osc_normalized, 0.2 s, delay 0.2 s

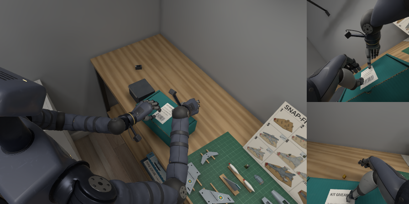R 703 -124 927, 28 51 -81, 91 -41 6, 96, tips 15 -13 123, 21 106 124, 4 106 125, -13 107 122, -28 104 103. L 557 -56 961, 66 -13 -74, -73 14 -67, 22, tips 15 -28 124, 21 -66 125, 4 -65 125, -12 -66 121, -27 -68 110. Base. Camera 26 -460 1837, 51 40 -76, 61 -79 -1

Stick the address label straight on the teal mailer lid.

[0.002, 0.001, 0.017, 0.000, 0.000, 0.000, -0.87, -0.001, -0.013, -0.005, 0.000, 0.000, 0.000, 0.000, 0.000, 0.000, 0.000, 0.000, 0.000, 0.000, 0.000, 0.000, -0.003, 0.009, 0.006, 0.000, 0.000, 0.000, 0.47, 0.000, 0.023, 0.000, 0.000, -0.024, -0.002, 0.000, -0.024, 0.000, 0.000, -0.025, 0.000, 0.000, -0.025, -0.003, 0.000, 0.000, 0.000]
